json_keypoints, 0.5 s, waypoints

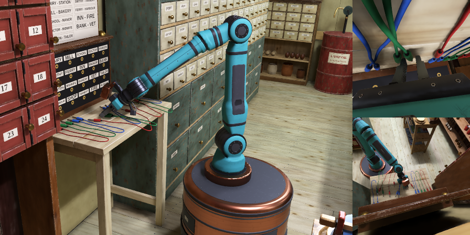R 621 356 17, 73 22 -65, -28 96 0, 23. Camera -354 1794 678, 35 -86 -36, -92 -39 4
{"arm": {"points": [533.1, 330.3, 94.9, 627.0, 335.8, 17.4, 614.8, 376.8, 17.4]}}

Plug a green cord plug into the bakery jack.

{"arm": {"points": [508.4, 322.9, 93.0, 602.4, 328.5, 15.5, 590.3, 369.4, 15.5]}}
